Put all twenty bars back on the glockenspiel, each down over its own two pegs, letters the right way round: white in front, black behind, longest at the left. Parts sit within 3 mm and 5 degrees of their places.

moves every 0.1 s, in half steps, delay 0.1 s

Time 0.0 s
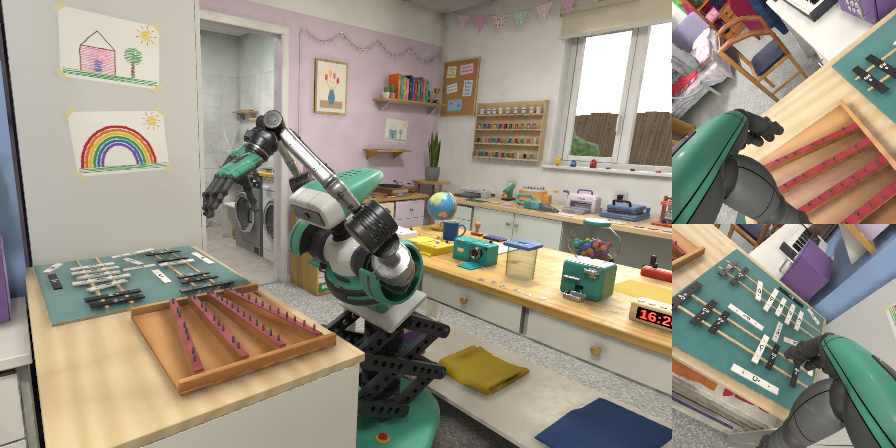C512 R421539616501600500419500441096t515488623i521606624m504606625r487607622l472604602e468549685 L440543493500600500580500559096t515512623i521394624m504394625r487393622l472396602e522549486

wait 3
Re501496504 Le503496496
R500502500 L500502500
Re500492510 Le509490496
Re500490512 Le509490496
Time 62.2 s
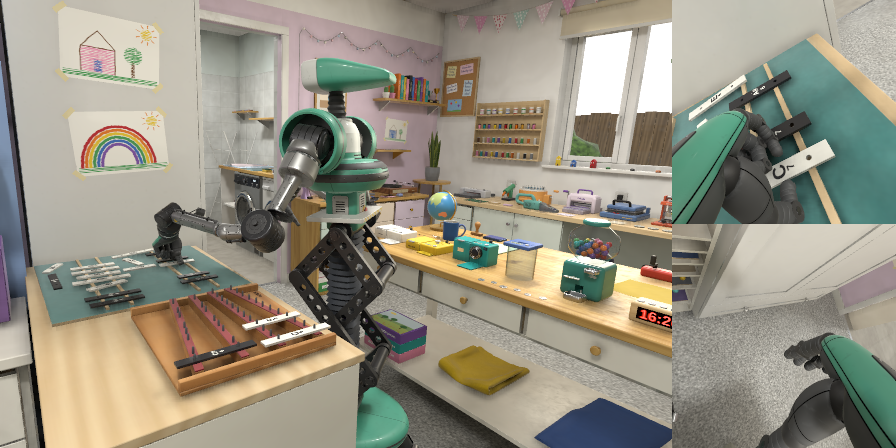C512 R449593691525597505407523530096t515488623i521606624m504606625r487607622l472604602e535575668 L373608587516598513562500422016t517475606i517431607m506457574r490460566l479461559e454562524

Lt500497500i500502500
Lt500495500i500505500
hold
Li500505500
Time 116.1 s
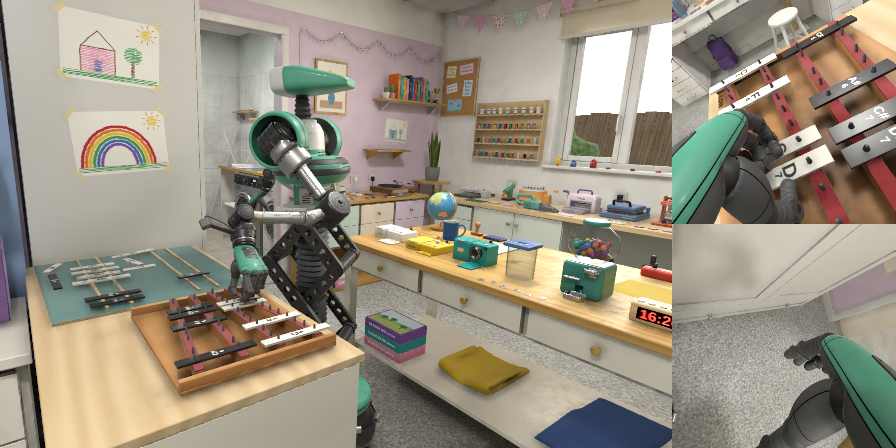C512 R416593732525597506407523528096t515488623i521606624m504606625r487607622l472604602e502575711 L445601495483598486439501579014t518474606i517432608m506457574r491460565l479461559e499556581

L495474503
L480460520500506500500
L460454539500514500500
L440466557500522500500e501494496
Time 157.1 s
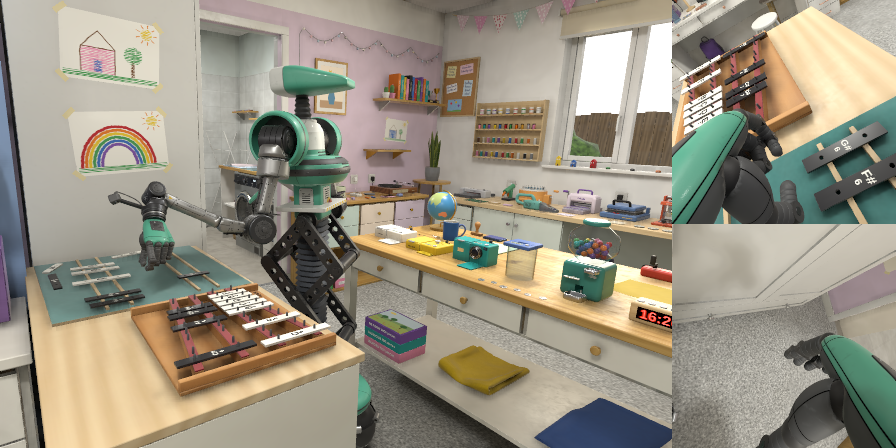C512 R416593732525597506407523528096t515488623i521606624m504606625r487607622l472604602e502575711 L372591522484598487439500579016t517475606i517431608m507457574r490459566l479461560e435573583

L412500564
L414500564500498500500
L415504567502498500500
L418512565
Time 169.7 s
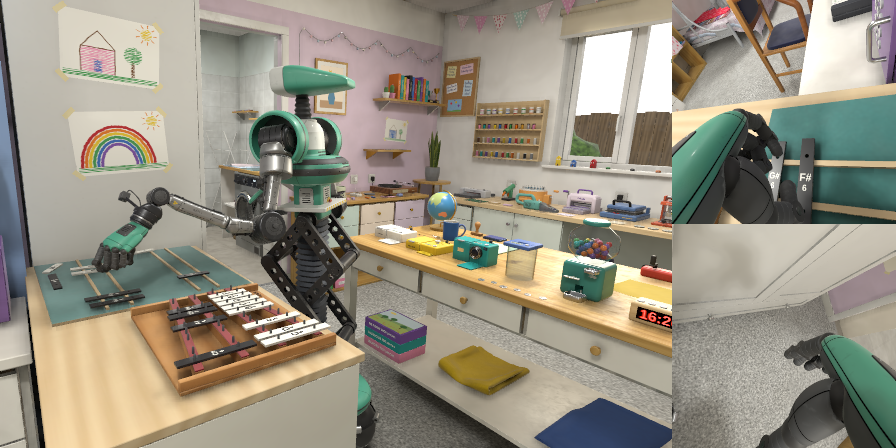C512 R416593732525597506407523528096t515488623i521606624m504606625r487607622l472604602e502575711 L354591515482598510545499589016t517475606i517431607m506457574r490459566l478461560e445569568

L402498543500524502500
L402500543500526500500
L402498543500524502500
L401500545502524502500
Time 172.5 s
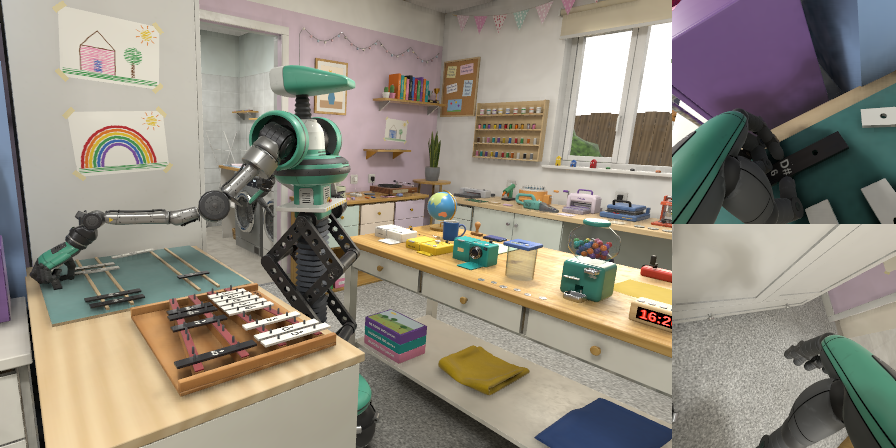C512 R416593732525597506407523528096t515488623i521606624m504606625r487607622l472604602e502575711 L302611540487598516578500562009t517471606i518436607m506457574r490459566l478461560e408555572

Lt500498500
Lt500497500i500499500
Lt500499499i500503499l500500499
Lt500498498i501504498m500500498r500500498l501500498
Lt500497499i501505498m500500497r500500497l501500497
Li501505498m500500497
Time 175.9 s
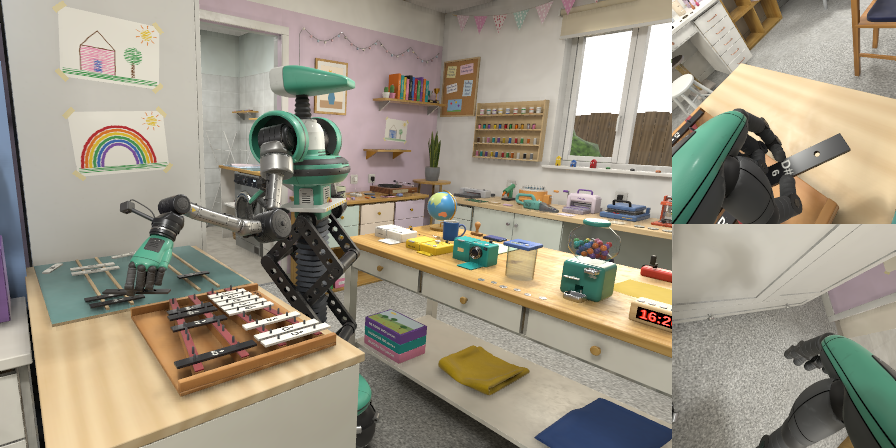C512 R416593732525597506407523528096t515488623i521606624m504606625r487607622l472604602e502575711 L396592473478597498489499599008t518470607i519438608m507455563r490458556l478458551e454567563

L586498438500472500500
L586498438500472500500t500492496i501510495
L588500438500472500500e513482476
L588500438498472500500
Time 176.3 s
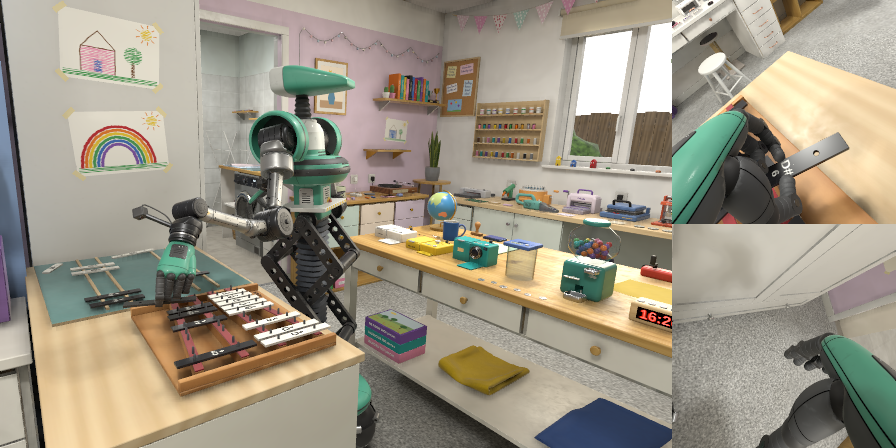C512 R416593732525597506407523528096t515488623i521606624m504606625r487607622l472604602e502575711 L414592459478597494469499595008t518470607i518438608m507455563r490458556l478458551e456564559

L588500438498472498500
L586500440500472500500
L584500439500474500500
L577506442498476500500
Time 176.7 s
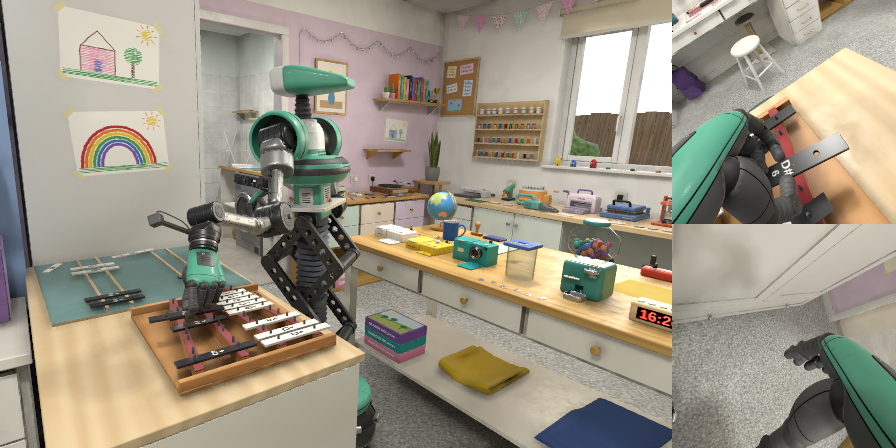C512 R416593732525597506407523528096t515488623i521606624m504606625r487607622l472604602e502575711 L434592446480597490450499587008t518470607i518438608m507455563r490458556l478458551e457559552

L567512450498478500500
L546518466498484498500
L524518482498492498500
L509510494
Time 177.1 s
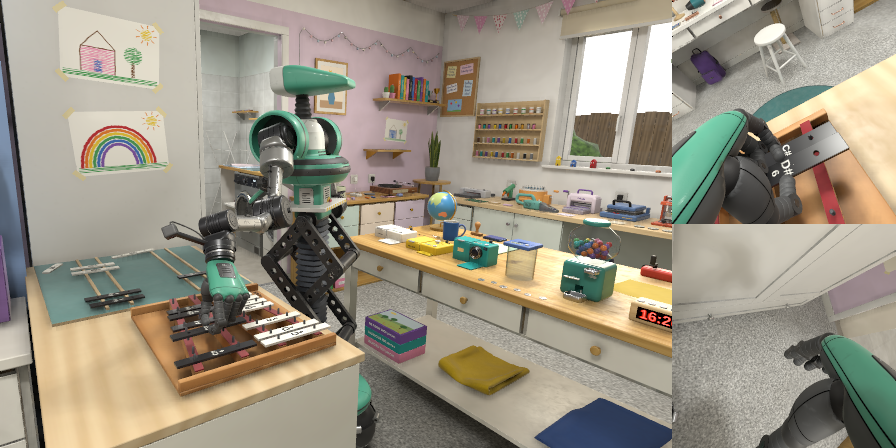C512 R416593732525597506407523528096t515488623i521606624m504606625r487607622l472604602e502575711 L444596438482597487441500581008t518470607i518438608m507455563r490458556l478458551e457554548

L502502500500498500500t500493496i502509495
Lt499496498i501506497
Lt499497498i501505497
L500500500
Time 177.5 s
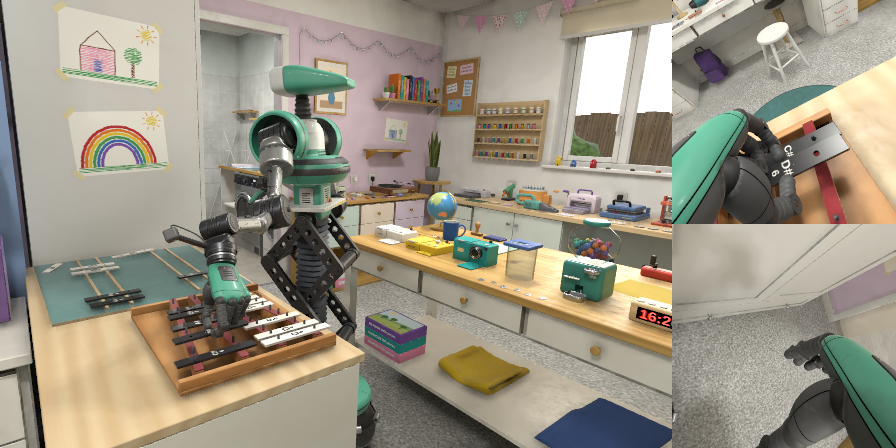C512 R416593732525597506407523528096t515488623i521606624m504606625r487607622l472604602e502575711 L444596438482597487440499580008t518470607i518438608m507455563r490458556l478458551e457554548

L502504498498502500500
L507510497498504502500l500500501
L504512499
L502510500
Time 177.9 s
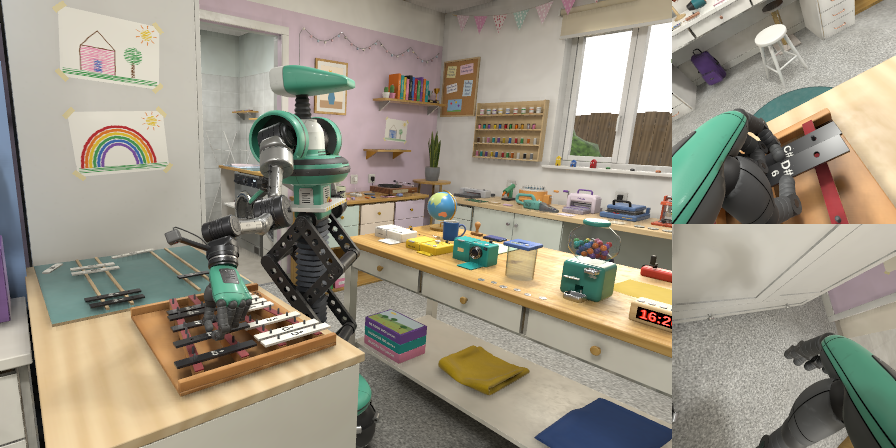C512 R416593732525597506407523528096t515488623i521606624m504606625r487607622l472604602e502575711 L445598437481597486442500581008t517469607i518438608m507455563r490457556l478458551e458554548

L500508500
L500510500
L500508500
L500508500
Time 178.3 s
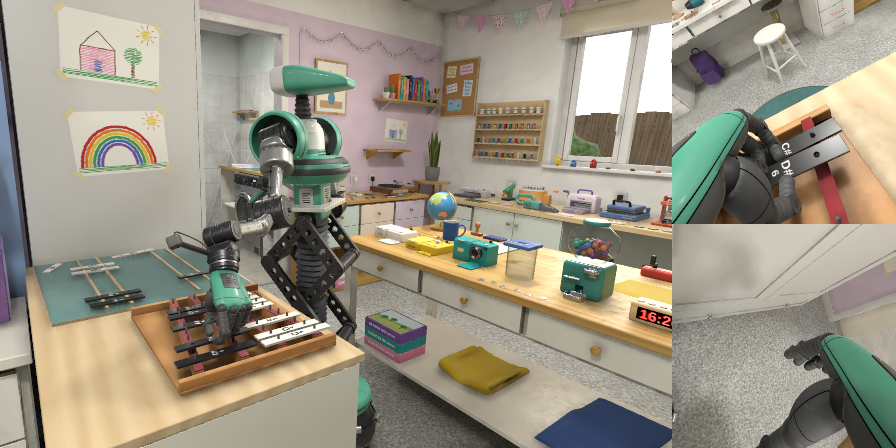C512 R416593732525597506407523528096t515488623i521606624m504606625r487607622l472604602e502575711 L445600437481597486442500581008t517469607i518438608m507455563r490457556l478458552e457555548

L500508500
L500508500t500498498i501504498
Lt500499499i500501499
Lt500501500i500499500
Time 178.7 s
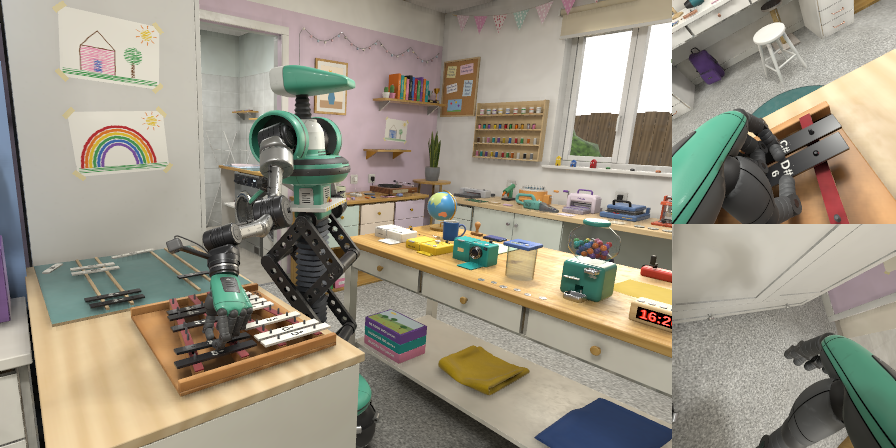C512 R416593732525597506407523528096t515488623i521606624m504606625r487607622l472604602e502575711 L445602437481597486442500581008t518469607i518438608m507455563r490457556l478458552e457555548

Lt500502500i500499500
Lt500503500i500498500
Lt499504500i499495500m500501504r500501502l501502502
Lm500501506r500502506l500501503
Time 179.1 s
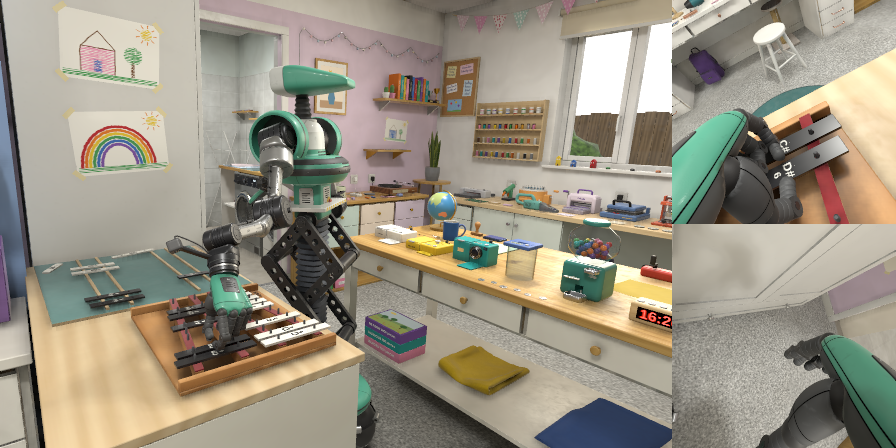C512 R416593732525597506407523528096t515488623i521606624m504606625r487607622l472604602e502575711 L445602437481597486442500581012t517473607i518435608m507455564r490458557l478459552e457555548

Lt500501500m500500506l501502505
Lm500500506l500501503
Lm500501505r500500502l500500503
Lr500500502l500500502
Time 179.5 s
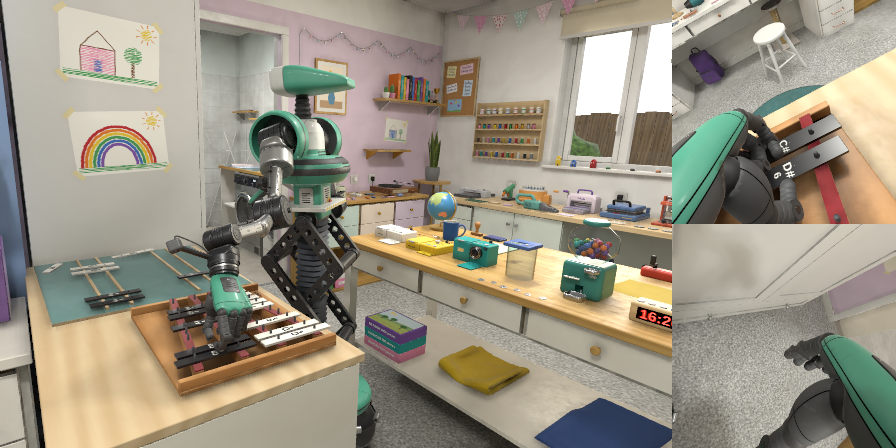C512 R416593732525597506407523528096t515488623i521606624m504606625r487607622l472604602e502575711 L445602437481597486442500581014t517474607i517432608m507456572r490459563l478460557e457555548

Lm500500502r500500502
Lr500500502l501500501
L500498500r500500502l501500501
L500490500
L500480500
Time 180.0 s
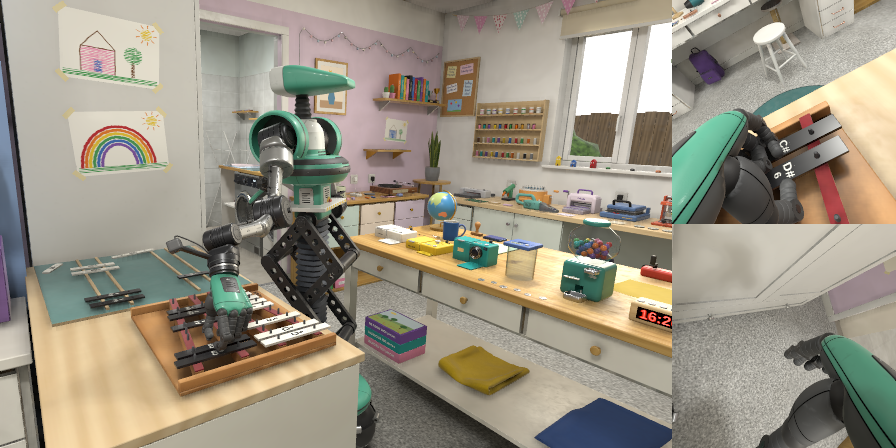C512 R416593732525597506407523528096t515488623i521606624m504606625r487607622l472604602e502575711 L445601437481597486442500581014t517474607i517432608m507456574r490460566l479460559e457555548

L500466502
L500456502
L500462500
L500474500
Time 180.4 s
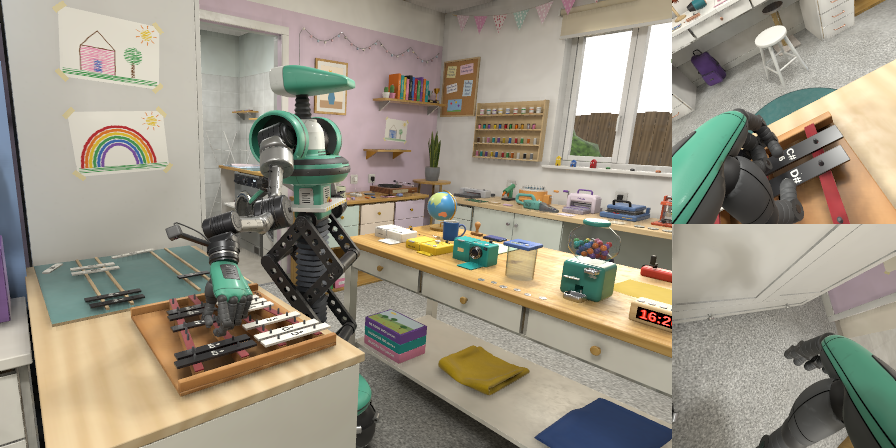C512 R416593732525597506407523528096t515488623i521606624m504606625r487607622l472604602e502575711 L445593437481597486441500581014t517474607i517432608m507456574r490460566l479460559e458554548

L500488500
hold
hold
B500500499
B501500491
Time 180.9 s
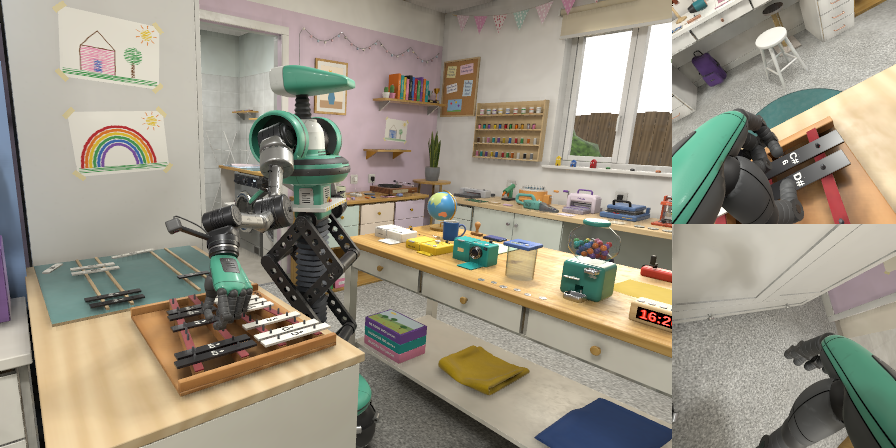C512 R416593732525597506407523528096t515488623i521606624m504606625r487607622l472604602e502575711 L445592437481597486442500581014t517474607i517432608m507456574r490460566l479460559e458554547

B501500477
B501500462
B501501449
B502501439
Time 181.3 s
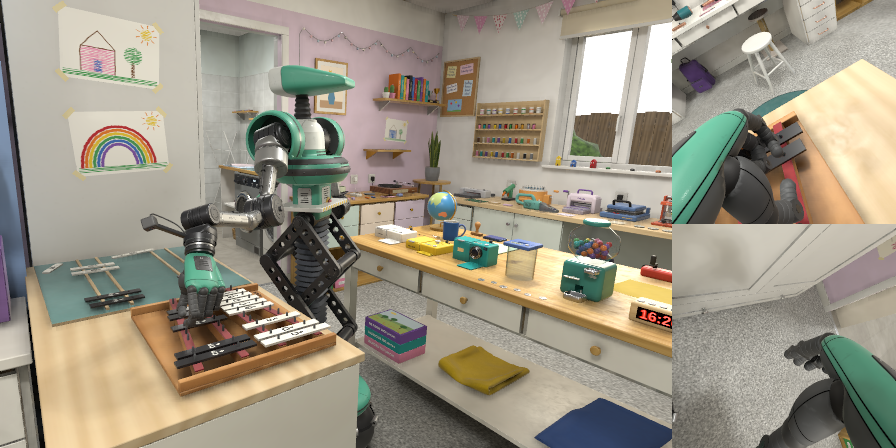C512 R424593738525597503410523537096t515488623i521606624m504606625r487607622l472604602e508575708 L422592442479597488450500587014t517474607i517432608m507456574r490460566l479460559e446554550

B502501433
B502501430
B502501432
B502501440
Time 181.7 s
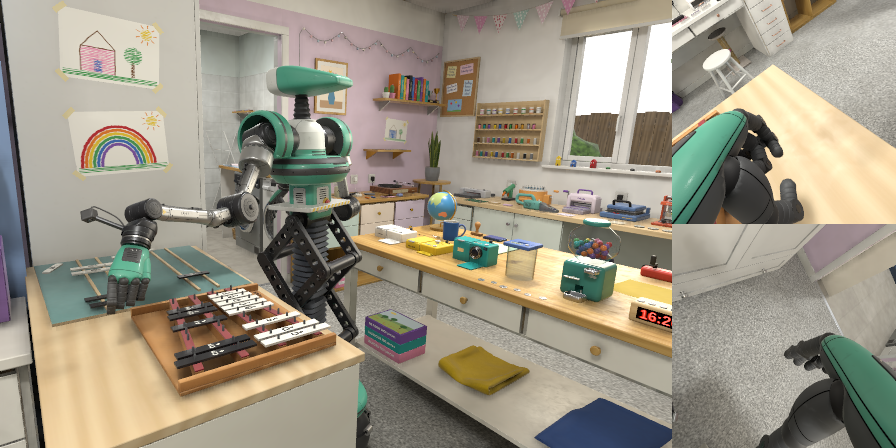C512 R442593746526597498419523555096t515488623i521606624m504606625r487607622l472604602e518575700 L380592457477597493469500595014t517474607i517432608m507456574r490460566l479460559e425554557

B501501451
B501500464
B501500479
hold
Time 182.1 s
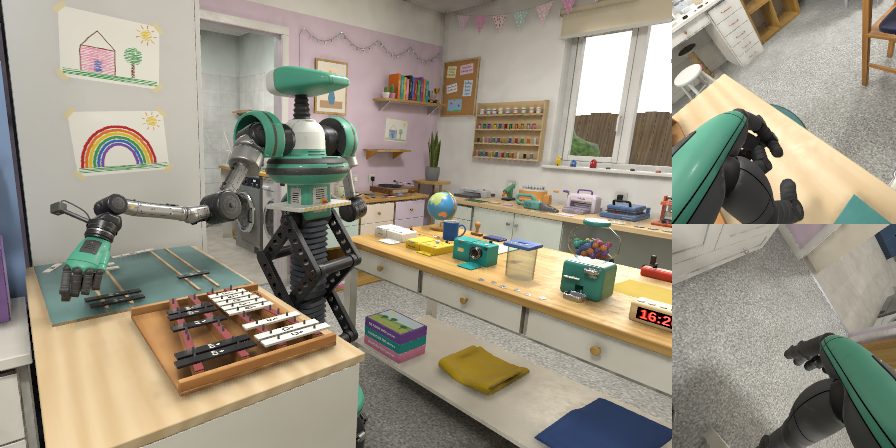C512 R452593749525597495426523563096t515488623i521606624m504606625r487607622l472604602e522575695 L358592468477597495480500598014t517474607i517432608m507456574r490460566l479460559e415554563

hold
hold
hold
hold
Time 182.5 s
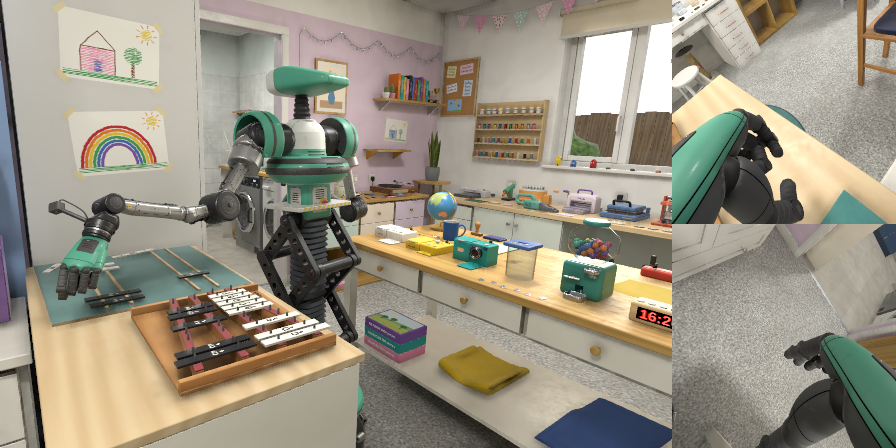C512 R452593749525597495426523564096t515488623i521606624m504606625r487607622l472604602e522575695 L358592468477597495480500598014t517474607i517432608m507456574r490460566l479460559e415554564

hold
L500500510500498500500t500502500i500499500
L501500525500494500500
L503500547500486498500t500501500
L504498570500480498500
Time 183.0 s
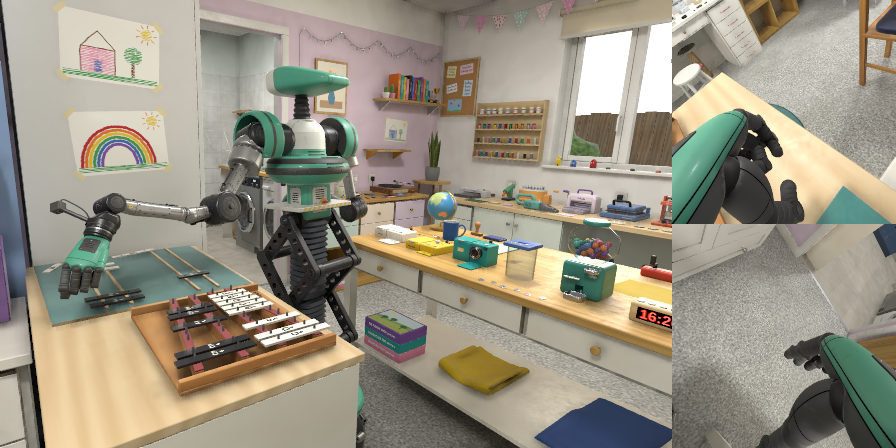C512 R452593749525597495426523563096t515488623i521606624m504606625r487607622l472604602e522575695 L358592472477597494477500597016t517475607i517431608m507456574r490460566l479460559e416557567

L505500589500476498500
L505500597502474498500
L504502601502474498500
L504502603502474498500
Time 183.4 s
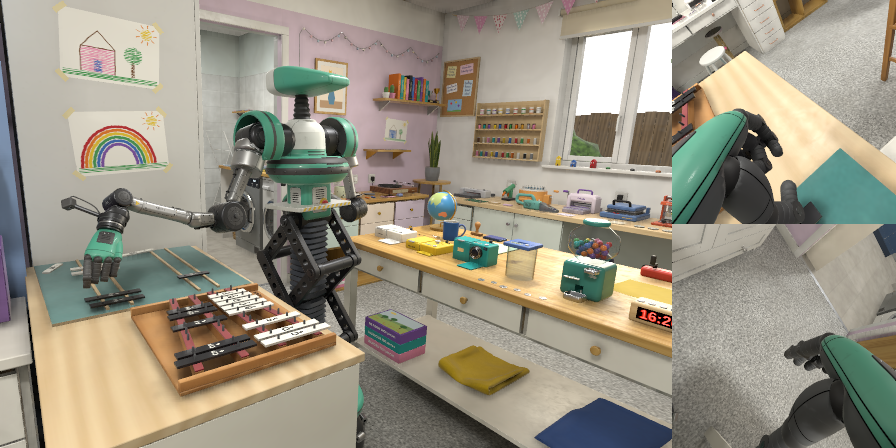C512 R452593749525597495426523563096t515488623i521606624m504606625r487607622l472604602e522575695 L359591491479597490460501591016t517475607i517431608m507456574r490460566l479460559e418567579

L504506603505472497500
L505514597505472497500e500522551
L502530582502478498500e505518544
L502542562502484498500
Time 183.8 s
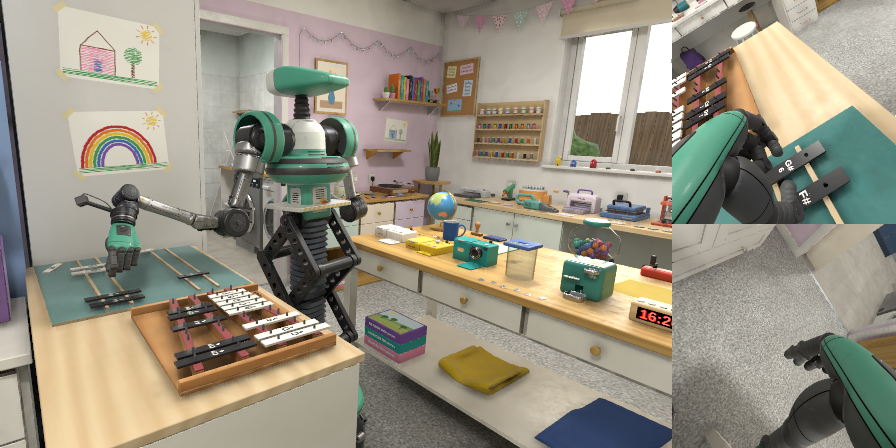C512 R452593749525597495426523563096t515488623i521606624m504606625r487607622l472604602e522575695 L360594512482598487443500582016t517475607i517431608m507456574r490460566l479460559e418572591

L501538535502490498500
L501528515
L501516504
hold
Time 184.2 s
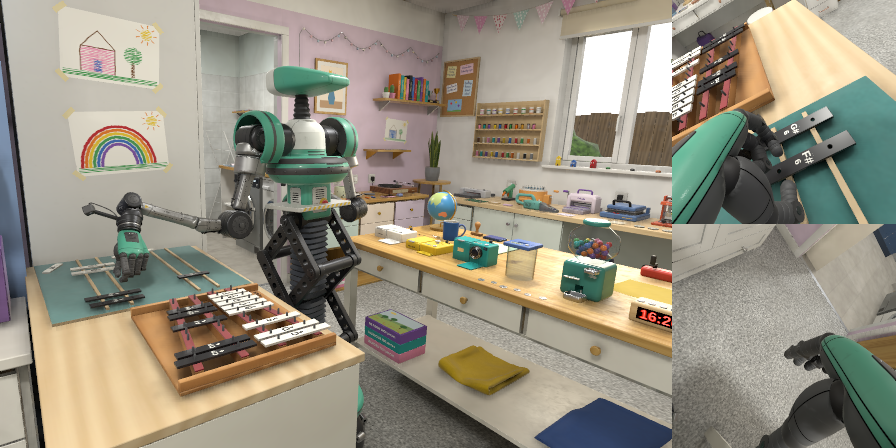C512 R452593749525597495426523563096t515488623i521606624m504606625r487607622l472604602e522575695 L360601519483598487438500578016t517475607i517431608m507456574r490460566l479460559e419573595

hold
hold
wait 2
L498498498
hold
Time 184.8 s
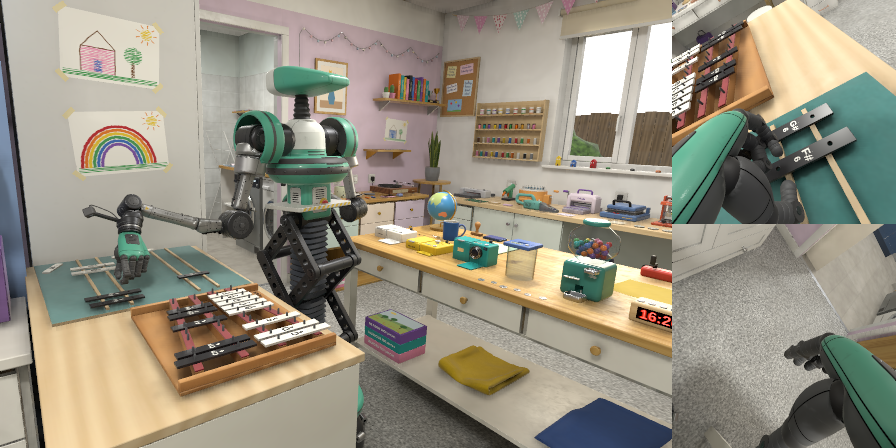C512 R452593749525597495426523563096t515488623i521606624m504606625r487607622l472604602e522575695 L360601519483598487438500578016t517475607i517431608m507456574r490460566l479460559e419573594

hold
hold
L498504491
L495512483
L491520472
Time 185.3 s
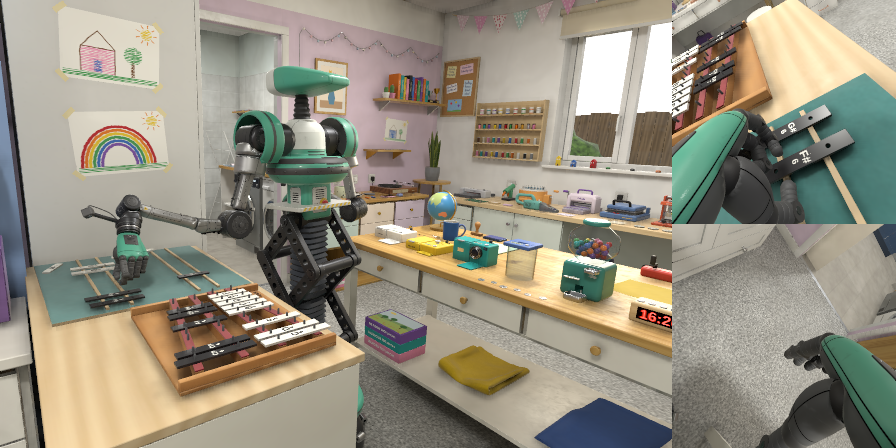C512 R452593749525597495426523563096t515488623i521606624m504606625r487607622l472604602e522575695 L359602517484598487438500578016t517475607i517431608m507456574r490460566l479460559e418573594

L490524467
L495524476500502500500
L498522489
hold
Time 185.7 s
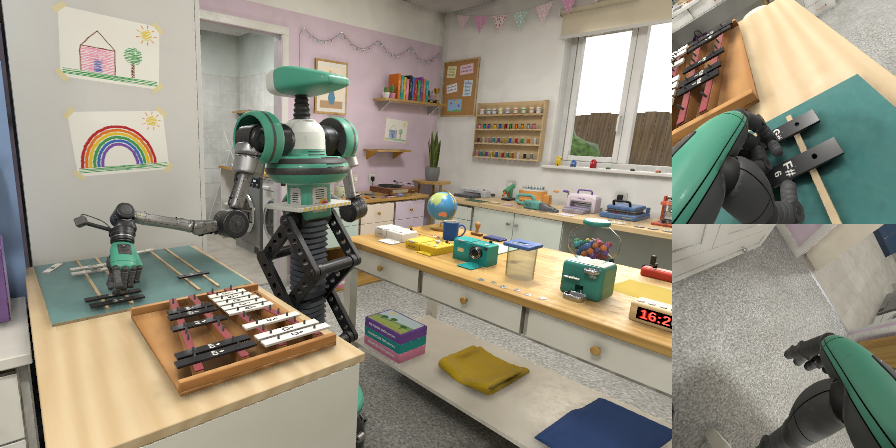C512 R452593749525597495426523563096t515488623i521606624m504606625r487607622l472604602e522575695 L358608512484598488439500579016t517475607i517431608m507456574r490460566l479460559e416572591

hold
L500500502
Lt500497500i500503500
L500500500t500495500i500506500
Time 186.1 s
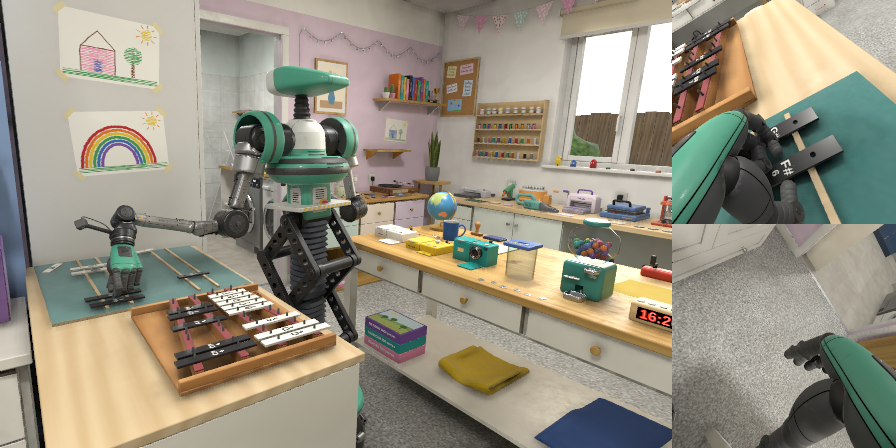C512 R452593749525597495426523563096t515488623i521606624m504606625r487607622l472604602e522575695 L358608512483598487439500579015t517475607i517432608m507456574r490460566l479460559e416572591

Li501506500
Li501506500
Lt500498500i501506500
Lt500498500i500503500
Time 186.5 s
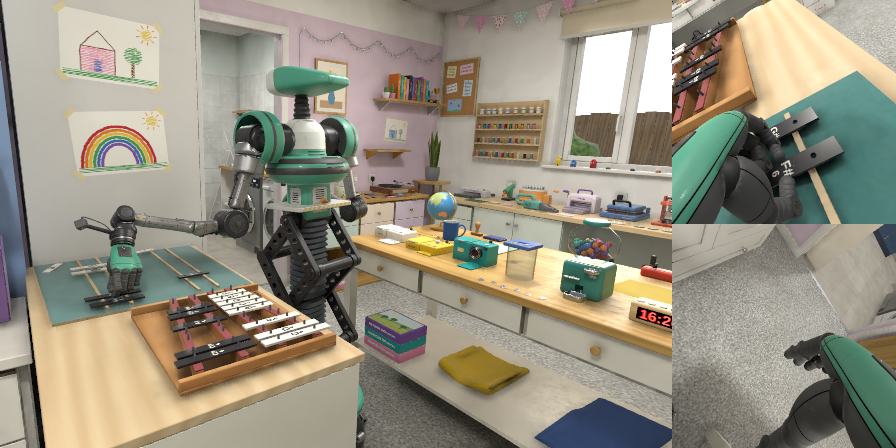C512 R452593749525597495426523563096t515488623i521606624m504606625r487607622l472604602e522575695 L358608512483598487439500579008t517471607i518439609m507456574r490460566l479460559e416572591

Lt500499499i500503498
Lt501495497i501506496m500500497r500500497l500500498
Lt501492495i502509494
Lm500500497r500500497l501500497
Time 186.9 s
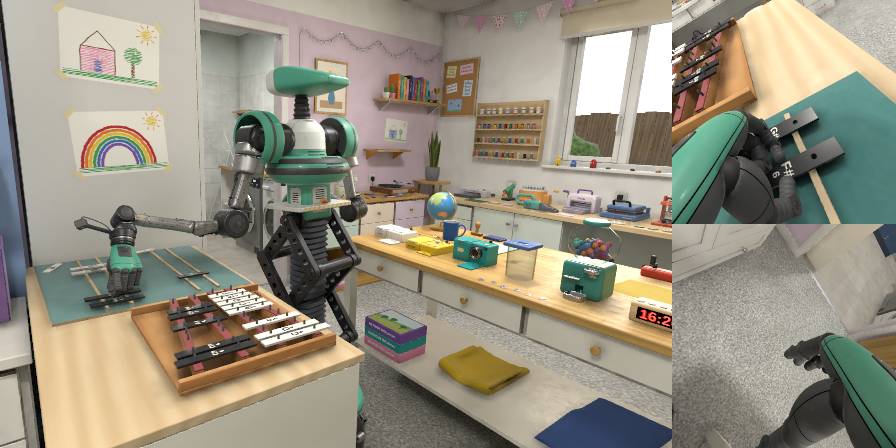C512 R452593749525597495426523563096t515488623i521606624m504606625r487607622l472604602e522575695 L358608512483598487439500579008t518470607i518439608m507456572r490460564l479460558e416572591

Lt500490495i502512494m500500497r500500497
Lm500500497r500500497l501500498
Lm500500497r500500497l500500498
L500498500
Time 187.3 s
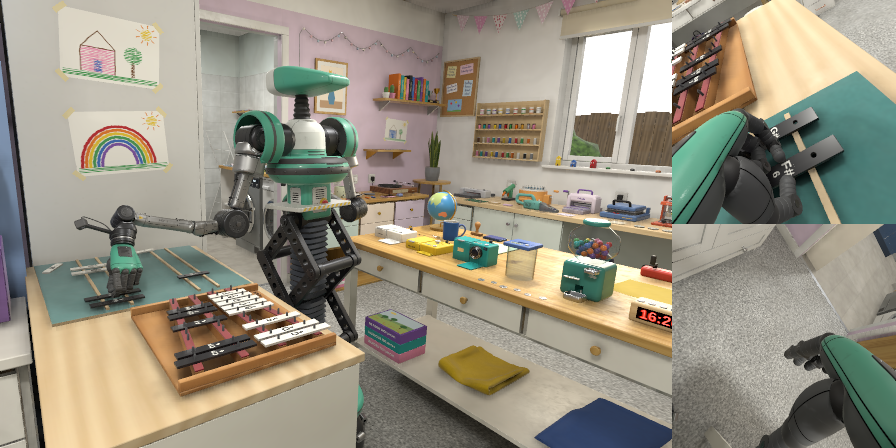C512 R452593749525597495426523563096t515488623i521606624m504606625r487607622l472604602e522575695 L358608512483598487439500579007t518470607i518439609m507456568r490460560l479460555e416572591

L500486500m500500497r500499497l500500498
L502470498
L512446492m500500497l500499498
L526428483m500499497r499499498
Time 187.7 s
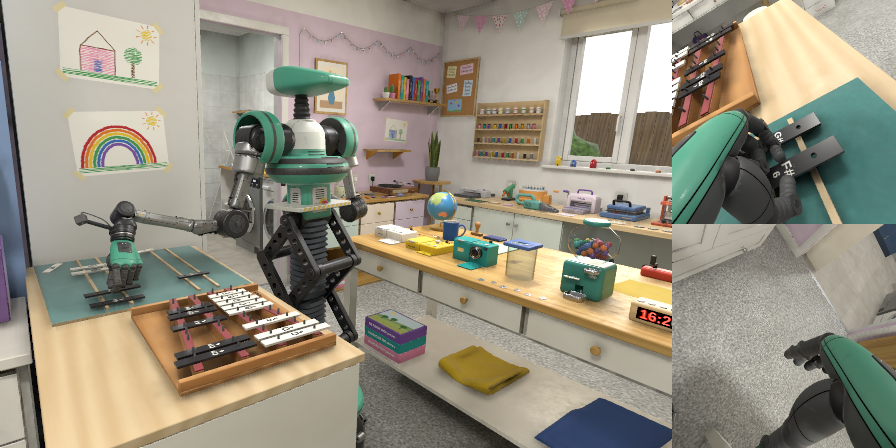C512 R452593749525597495426523563096t515488623i521606624m504606625r487607622l472604602e522575695 L359602511483598487439500579007t518470607i518439609m507456565r491459558l479460553e416571591

L548432463e518492471
L568452446e531494467
L582474435r500498499l500499499e538496473
L587490432e541496478
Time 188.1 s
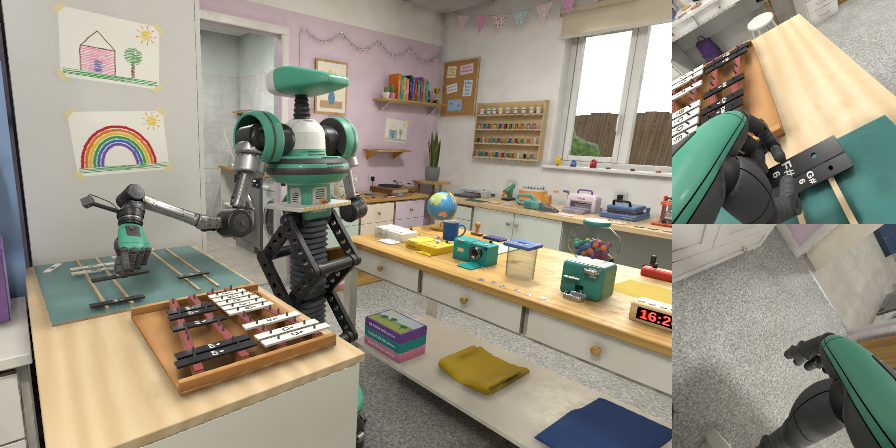C512 R452593749525597495426523563096t515488623i521606624m504606625r487607622l472604602e522575695 L373591501483598488439500579008t518470607i518439609m507455563r490458556l478459551e422570585

L587496432498502500500
L587498432
L587500432
L587500432
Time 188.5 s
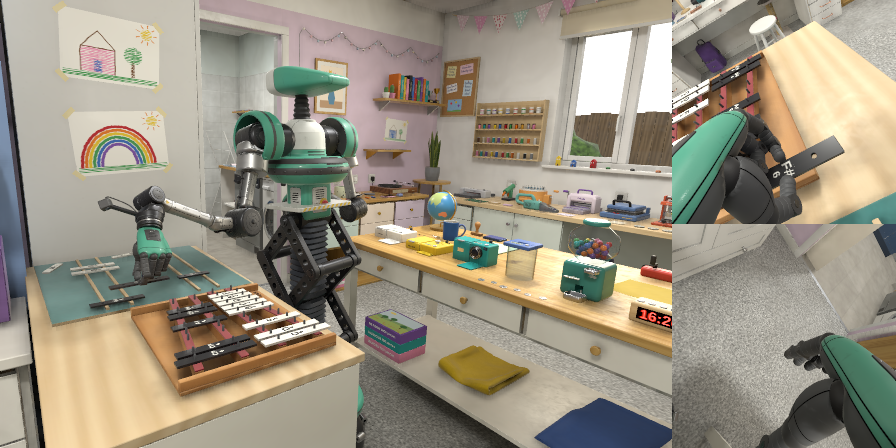C512 R452593749525597495426523563096t515488623i521606624m504606625r487607622l472604602e522575695 L391591486483598488439500579008t518470607i518439609m507455563r490457556l478458551e430568580

L587498432498500502500e538484473
L587498432e538480471
L589500432e535478468
L587500432498502500500
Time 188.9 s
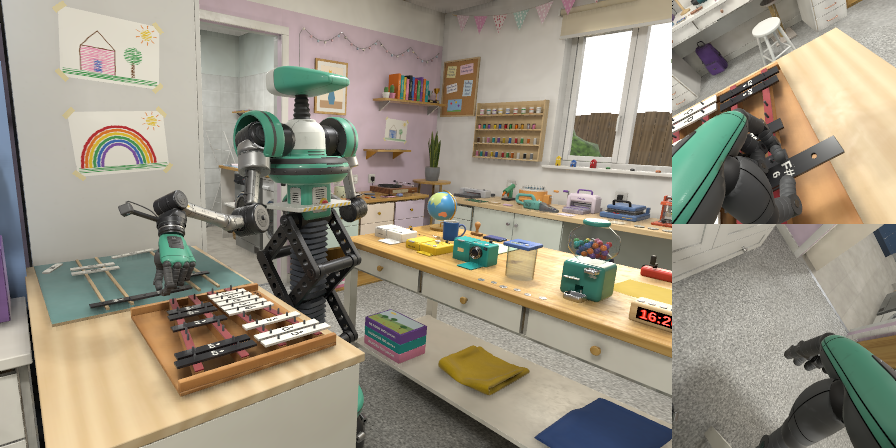C512 R452593749525597495426523563096t515488623i521606624m504606625r487607622l472604602e522575695 L411591471482598487439499580008t518470607i518439609m507455563r490457556l478458551e437564573

L587500432
L585498431
L580502436
L571506443498500500500
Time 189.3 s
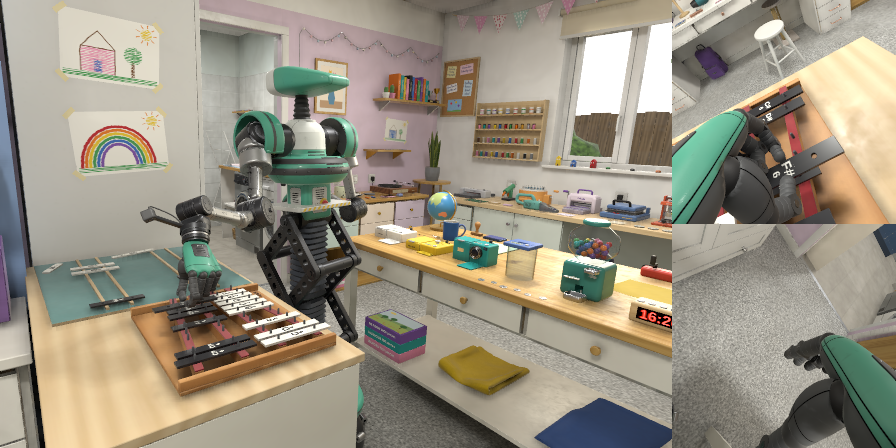C512 R452593749525597495426523563096t515488623i521606624m504606625r487607622l472604602e522575695 L429591456482598487440499580008t518470607i518439609m507455563r490457556l478458551e442557565

L549510461
L529512477
L512508490498500500500
hold
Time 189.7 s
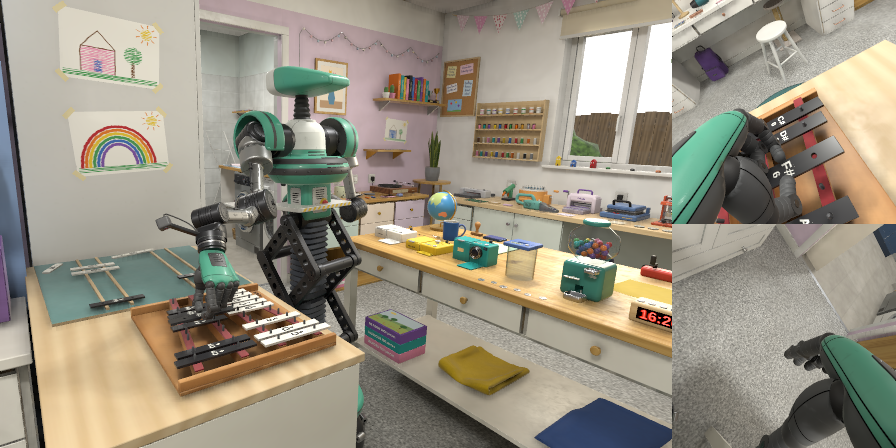C512 R452593749525597495426523563096t515488623i521606624m504606625r487607622l472604602e522575695 L437593450482598487440500580008t518470607i518439609m507455563r490457556l478458551e444553561

hold
hold
hold
L504510499
L509520496500502502500
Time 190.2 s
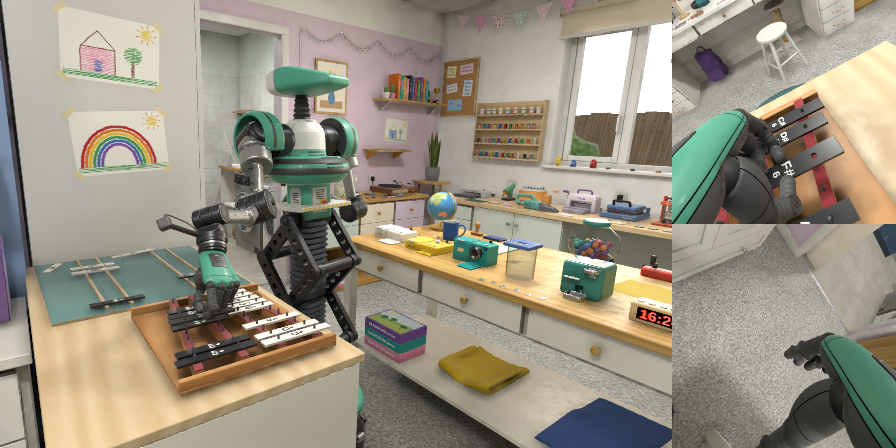C512 R452593749525597495426523563096t515488623i521606624m504606625r487607622l472604602e522575695 L437593450482597486440500580008t518470607i518439609m507455563r490457556l478458551e444553561

L509518496498504502500
L507512497
L502510498
L500510500
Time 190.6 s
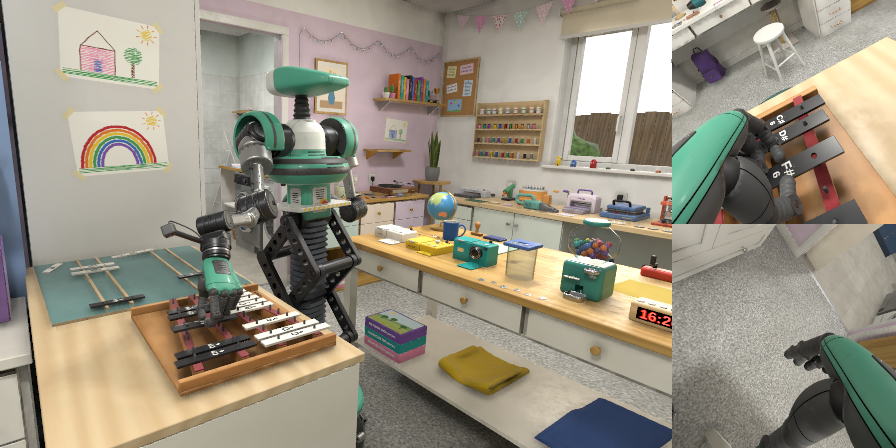C512 R452593749525597495426523563096t515488623i521606624m504606625r487607622l472604602e522575695 L439597450481597486442500581008t518470607i518439609m507455563r490457556l478458551e444553561

L500510500
L500510500
L500510500
L500512500
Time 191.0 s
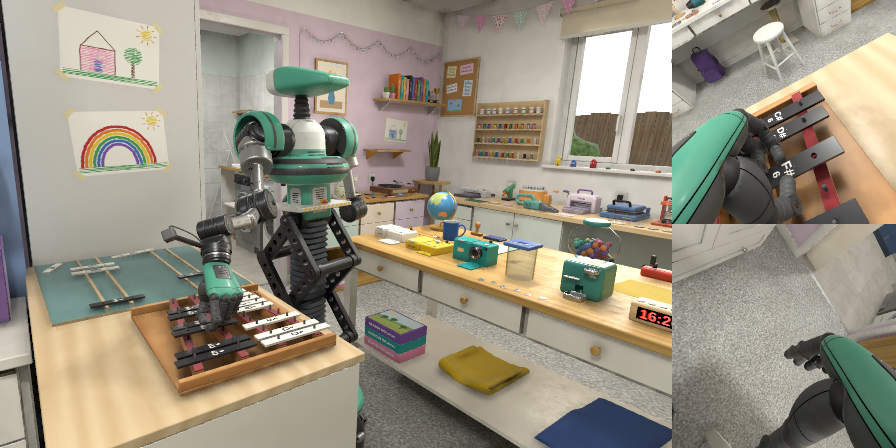C512 R452593749525597495426523563096t515488623i521606624m504606625r487607622l472604602e522575695 L439599450481597486442501581008t518470607i518439609m507455563r490457556l478458551e444553561

L500512500
L500508500t500493496i502509496
Lt500497499i501503499
L500500500t500501500i500499500
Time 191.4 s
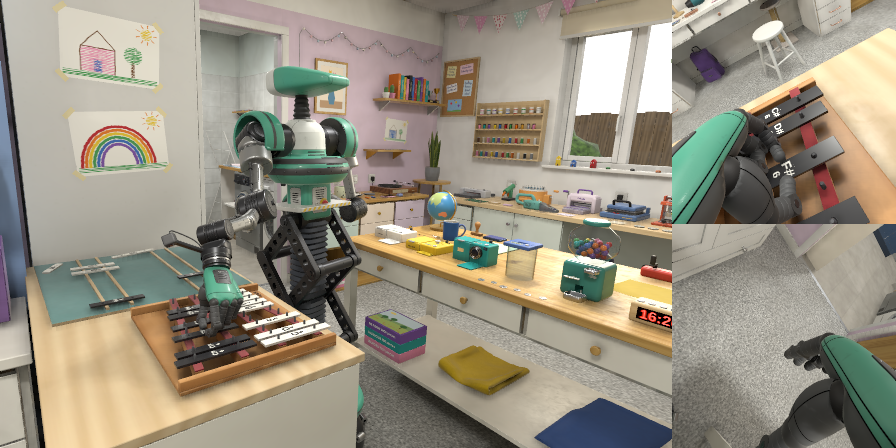C512 R452593749525597495426523563096t515488623i521606624m504606625r487607622l472604602e522575695 L439602450481597486442500581008t518470607i518439609m507455563r490457556l478458551e444553561

Lt500502500
Lt500503500i499497500
Lt499505500i499493500m500501503r500502502l500501502
Lt499502499i499495499m500501506r500501504l500501503
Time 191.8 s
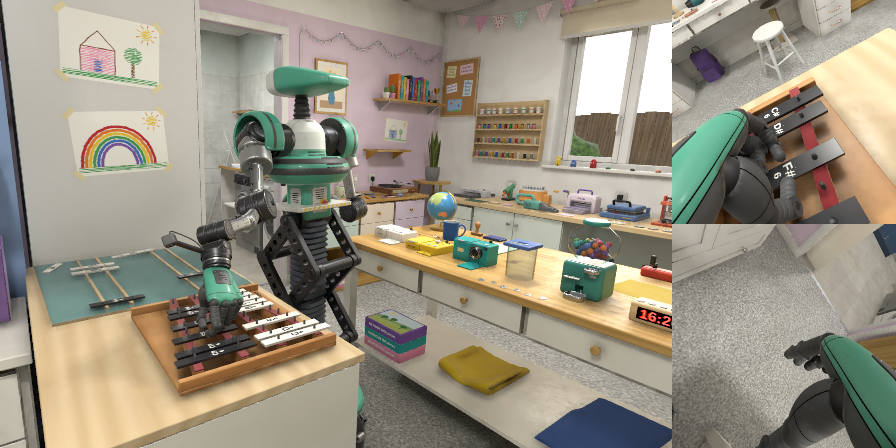C512 R452593749525597495426523563096t515488623i521606624m504606625r487607622l472604602e522575695 L439602449481597486442501581012t518473607i518437609m507455563r490457556l478458551e444553561

Li500497499m500500506r500502507l501503504
Lm500500506l501501505
Lm500500505r500500504
Lm500501504r500500502l500500503
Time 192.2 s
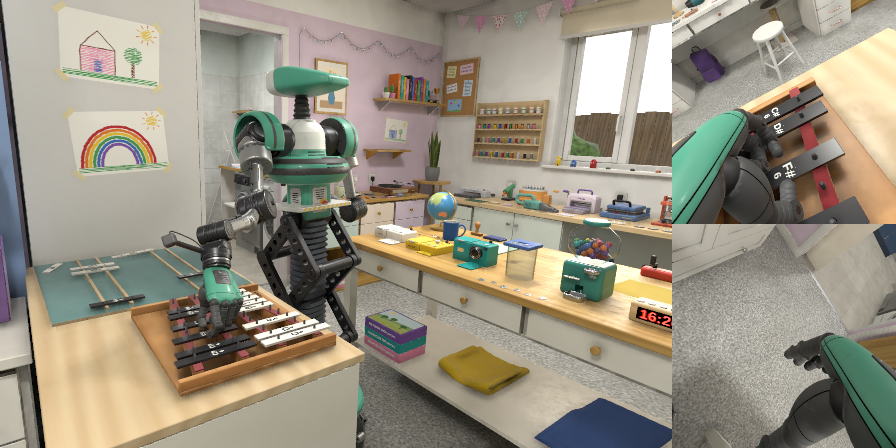C512 R452593749525597495426523563096t515488623i521606624m504606625r487607622l472604602e522575695 L439602449481597486442501581015t517474607i517432608m507456571r490459563l479461556e444553561

Lr500500502
Ll500500502
L500498502t500501500i500499500r500501501
L500488502r500501501
L497476504
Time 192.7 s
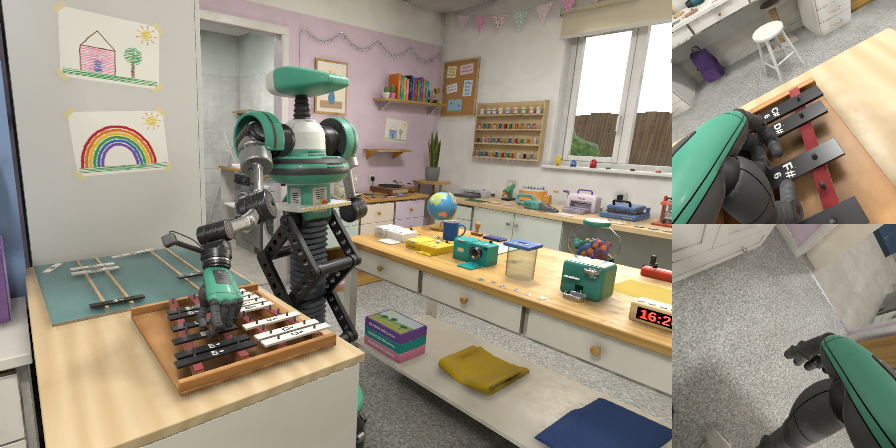C512 R452593749525597495426523563096t515488623i521606624m504606625r487607622l472604602e522575695 L439601450481597486442500581015t517475606i517432608m507457574r490460565l478461559e444553562

L483460515
L465452530502500500500
L443462548
L427478561502498498500
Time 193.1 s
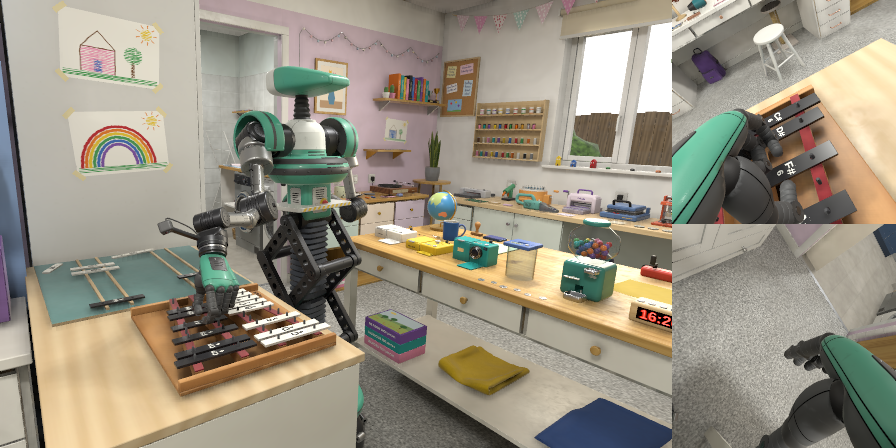C512 R452593749525597495426523563096t515488623i521606624m504606625r487607622l472604602e522575695 L433593454481597486441500581016t517475607i517431608m507457574r490460566l478461560e444557565

L422492566
L420498565502498500500
L419502567502498500500
L417502567
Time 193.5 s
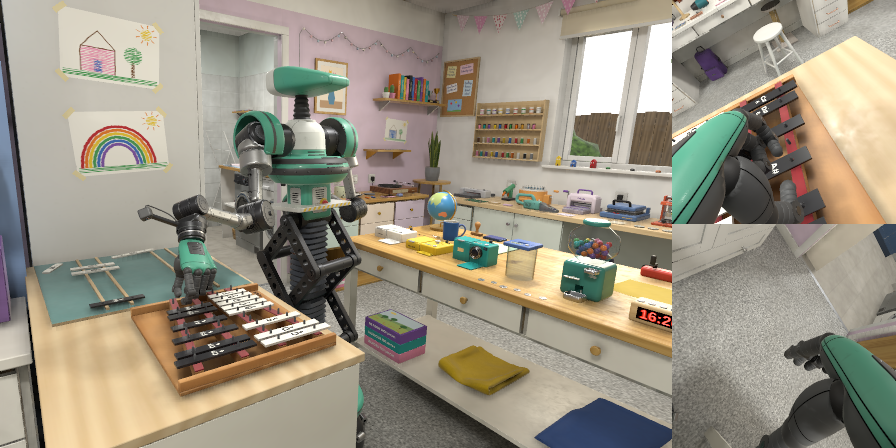C512 R452593749525597495426523563096t515488623i521606624m504606625r487607622l472604602e522575695 L416591468482597486440500580016t517475607i517431608m507457574r490460566l478461560e439564574

L417500567502500498500
L417500567502498498500
L418500565
L418500565502498500500
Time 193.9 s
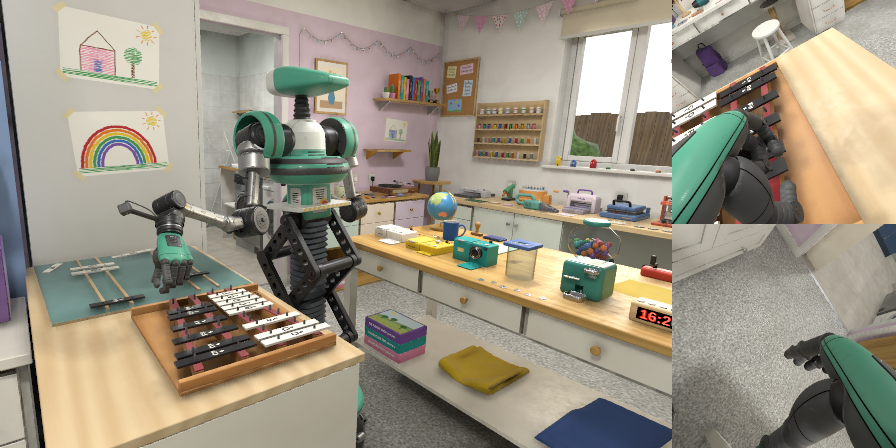C512 R452593749525597495426523563096t515488623i521606624m504606625r487607622l472604602e522575695 L399591482483598486439501579016t517475607i517431608m507457574r490460566l478461560e432569580

L420500565e469508522
L420500565504498501500e469506520
L420506565
L422514564502500498500
